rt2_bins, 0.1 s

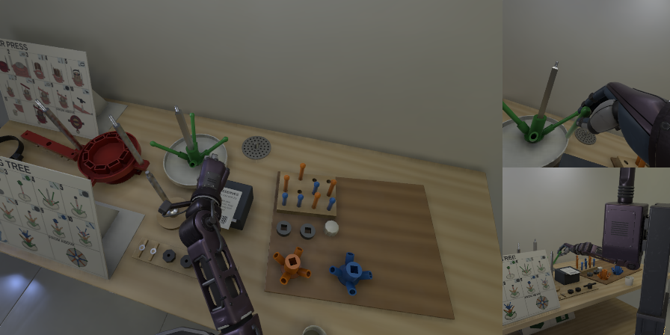R 493 -326 179, 71 6 -70, 62 -53 58, 5, tips 13 31 105, 20 48 105, 6 48 106, -9 36 47, -18 35 43. Base. Camera 78 -372 747, 56 -9 -83, -23 -97 -5

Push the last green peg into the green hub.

0 131 145 122 121 121 137 255 128 128 128 128 128 128 128 128 128 128 128 128 128 128 128 128 128 128
